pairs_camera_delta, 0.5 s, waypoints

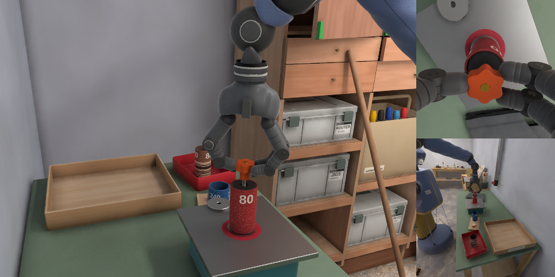R 72 64 714, -1 94 34, 98 8 -18, 26, tips 0 -26 157, 15 22 159, -15 22 159. Camera 1338, 2 -94 -34

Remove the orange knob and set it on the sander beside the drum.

position x=+0 y=-3 z=-1 rotation rx=+0.6 ry=-44.9 rz=-16.1 grip=-16 thumb thumb_x=+0 thumb_y=+13 thumb_z=-5 index index_x=+0 index_y=-12 index_z=-4 middle middle_x=+0 middle_y=-10 middle_z=-3
